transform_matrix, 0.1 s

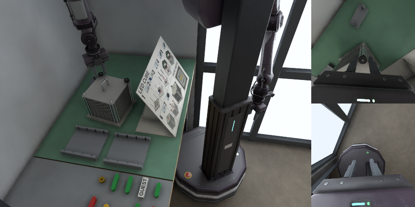R -40 -259 592, 0 0 -100, -100 0 0, 40. L 266 510 986, 0 0 -100, 10 -100 0, 33. Base. Camera -733 555 1724, 66 -21 -72, -38 -92 -8
right matrix: 0.000 -1.000 -0.003 -0.040 -1.000 0.000 -0.003 -0.259 0.003 0.003 -1.000 0.592; gripper: 0.040
left matrix: 0.995 0.097 0.001 0.266 0.097 -0.995 -0.002 0.510 0.001 0.002 -1.000 0.986; gripper: 0.033
base: 0.000 0.000 0.000

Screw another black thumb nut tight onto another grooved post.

right matrix: 0.000 -1.000 -0.002 -0.040 -1.000 0.000 -0.002 -0.258 0.002 0.002 -1.000 0.592
left gripper: 0.000
